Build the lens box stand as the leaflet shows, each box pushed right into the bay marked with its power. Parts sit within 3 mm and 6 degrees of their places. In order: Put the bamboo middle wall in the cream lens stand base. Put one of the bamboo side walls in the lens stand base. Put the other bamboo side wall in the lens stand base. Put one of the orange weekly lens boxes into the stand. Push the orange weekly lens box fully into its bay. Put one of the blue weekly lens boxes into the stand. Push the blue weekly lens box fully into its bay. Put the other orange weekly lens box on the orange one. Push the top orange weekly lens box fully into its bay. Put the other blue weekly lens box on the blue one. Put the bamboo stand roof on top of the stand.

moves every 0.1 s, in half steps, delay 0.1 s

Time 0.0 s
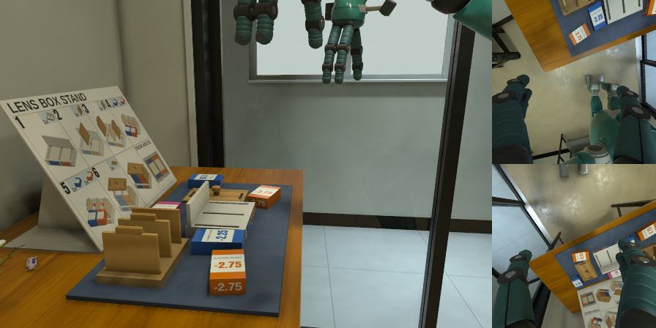C514 R548506445500600500447500415126t500425646i512574647m488574647e612464480 L511493362500600500553500585126t500575645i512426647m488426647e539469303

hold
B504499505
B515498518
B530496535
B543494550
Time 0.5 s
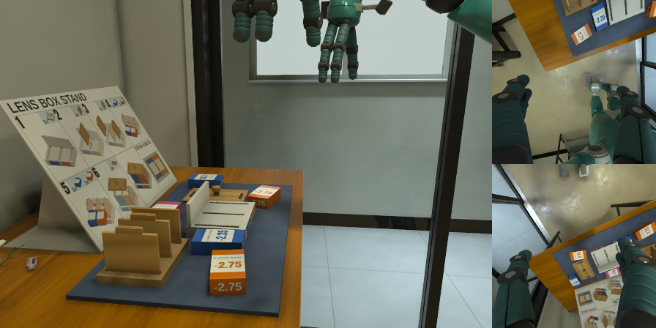C514 R541506443500600500451500413126t500425646i512574647m488574647e602464482 L508493358500600500548500588126t500575645i512426647m488426647e539469301

B552493561
B556493566
B556494566
B551494560
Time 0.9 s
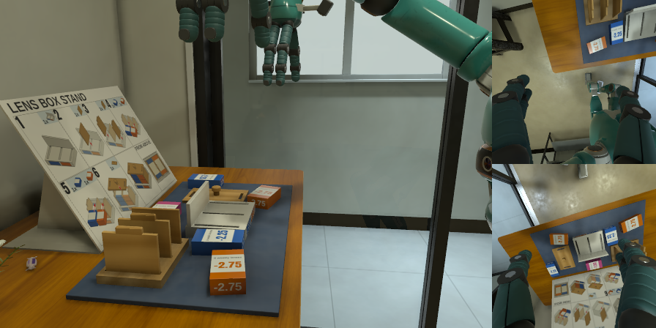C514 R510506435500600500469500405126t500425646i512574647m488574647e564464484 L494493346500600500531500595126t500575645i512426647m488426647e536469295

B542495550
B529496535
B514498518
hold
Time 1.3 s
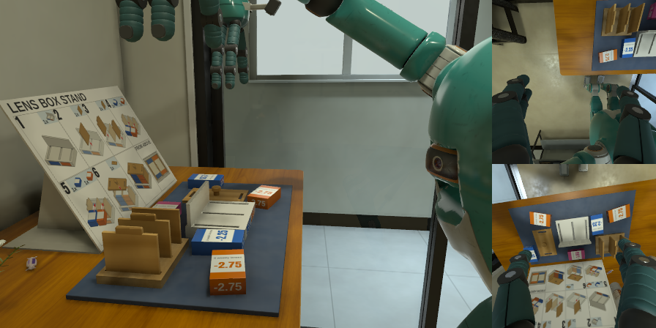C514 R493507427501600500479500402126t500425646i512574647m488574647e542464482 L486493337500600500520500598126t500575645i512426647m488426647e535469291

hold
hold
hold
hold
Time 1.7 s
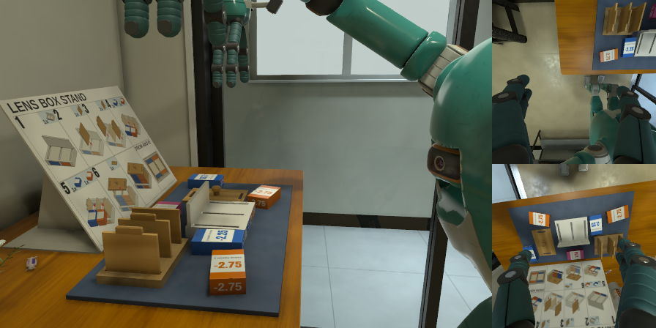C514 R494506427500600500479500402126t500425646i512574647m488574647e542464482 L487493337500600500520500598126t500575645i512426647m488426647e535469291

hold
hold
R493508495500500502500t500506500i500494500m500494500
R484520490501498504500t500512500i500488500m500488500
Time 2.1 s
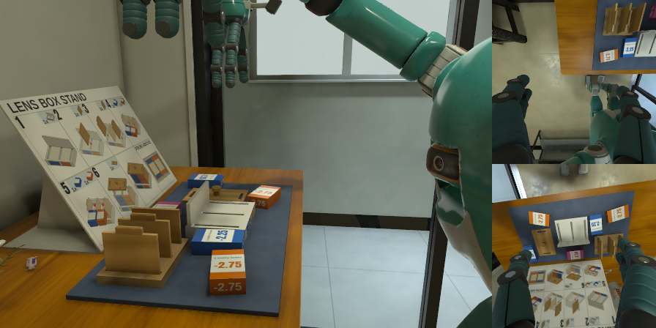C514 R493507427499600500479500402126t500426646i512573647m488573647e542464482 L487493337500600500520500598126t500575645i512426647m488426647e535469291

R473534482499498506500
R466542477499498506500t500510499i500490499m500490499
R459550472499498508500t500507500i500489500m500489500
R455556469500496510500t500506500i500489500m500489500
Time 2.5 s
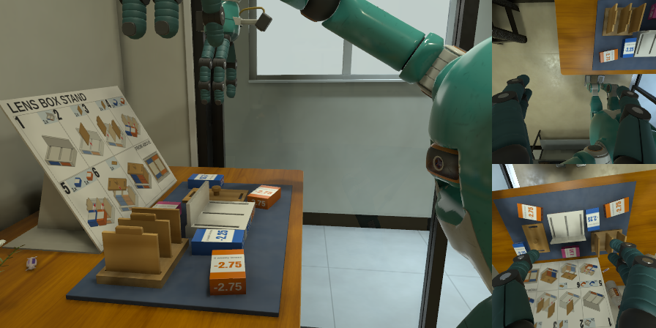C514 R486515422495600500481499402101t500440646i512558647m488558647e538469478 L487493337500600500520500598126t500575645i512426647m488426647e535469291

R453558469500496512500t500505500i500488500m500488500e480524473
R453558469500498512500t500506500i500489500m500489500e482524472
R455558469498498510500t500507500i500489500m500489500e479528471
R455558469498496510500t500508500i500488500m500488500
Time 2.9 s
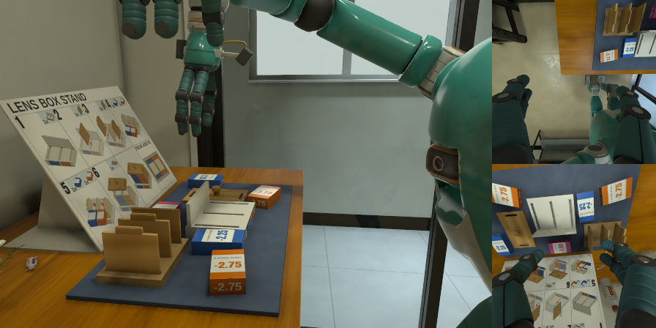C514 R476528415487599499483497401081t500446646i512545647m488545647e533474472 L487493337500600500520500598126t500575645i512426647m488426647e535469291

R453558469500496510500t500509500i500488500m500488500
R453558469500498510500t500509500i500488500m500488500
R457558470500498510500t500509500i500488500m500488500
R463554473498498510500t500509500i500488500m500488500
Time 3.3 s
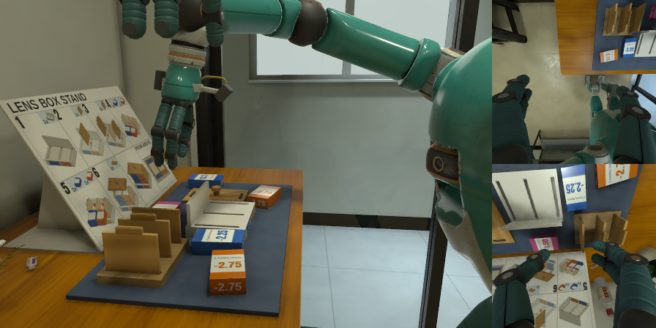C514 R466541409480598498486496401057t500457646i512531647m488531647e529483464 L487493337500600500520500598126t500575645i512426647m488426647e535469291

R471546480497498509500t500511500i500488500m500488500
R477540485499498506500t500512500i500489500m500489500
R486530490t500512500i500494500m500494500e496512486
R491522495t500513500i500496500m500496500
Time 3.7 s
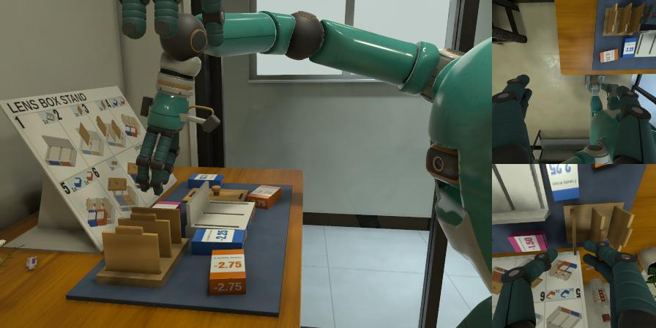C514 R461549405476597497487494401032t500470646i512519647m488519647e527488461 L487493337500600500520500598126t500575645i512426647m488426647e535469291

R498514498500500502500i500499500m500499500
R500512500t500508498i500493498m500493498
Rt500504500i500499500m500499500
Rt500507497i500495498m500495498
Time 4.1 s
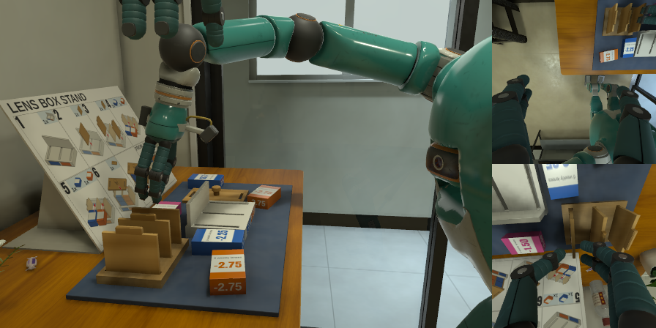C514 R460551405475597498487494401018t500480645i512515646m488515646e527489460 L487493337500600500520500598126t500575645i512426647m488426647e535469291

R500500500t500514495i500491497m500491497
Rt500501500i500502500m500502500
R500504500t500499502i500499501m500499501
R500518500t500498503i500500502m500500502
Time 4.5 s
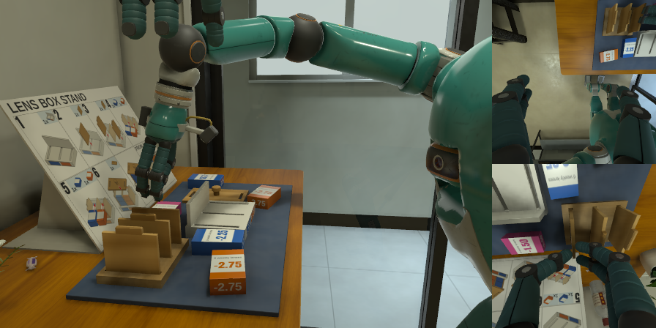C514 R460552405475597497487494401010t500486644i512513645m488513645e527489460 L487493337500600500520500598126t500575645i512426647m488426647e535469291

R502534500
R502540500t500504501i500496501m500496501
R500534498t500504500i500495500m500495500
R500520500t500504500i500495500m500495500
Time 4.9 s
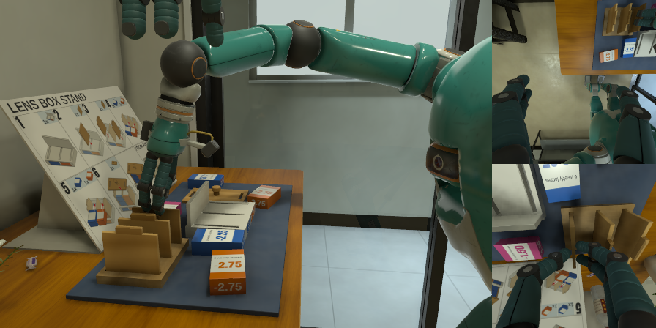C514 R461559405475597498487494401005t500488646i512510647m488510647e526493461 L487493337500600500520500598126t500575645i512426647m488426647e535469291

Rt500501500i500494500m500494500
Rt500511495i500492496m500492496
Rt500522488i500484491m500484491
Rt500531481i500478487m500478487
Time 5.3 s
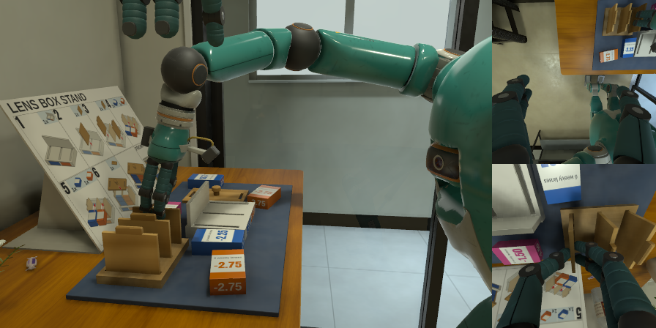C514 R461560405475597498487494401001t500488646i512507647m488507647e526493461 L487493337500600500520500598126t500575645i512426647m488426647e535469291

Rm500479488
Rm500478488
Ri500478488
R500496500
R500478500
